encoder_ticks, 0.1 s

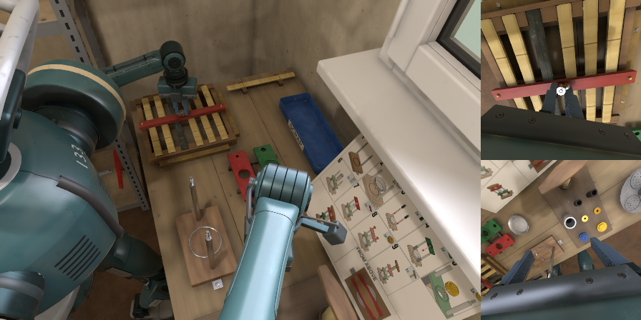R joints 118 17 -106 97 -64 80 -105, 416 -18 272, 0 0 -100, 0 -100 0, 110. L joints -44 38 55 118 58 -103 72, 171 533 62, 0 0 -100, 100 -3 0, 16. Torso joints 392. Base. Camera 364 -245 845, 0 60 -80, 100 2 1
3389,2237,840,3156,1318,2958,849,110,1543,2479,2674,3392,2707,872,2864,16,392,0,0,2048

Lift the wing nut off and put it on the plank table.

3390,2237,840,3155,1319,2959,848,110,1549,2477,2675,3392,2704,866,3157,1,391,0,0,2048
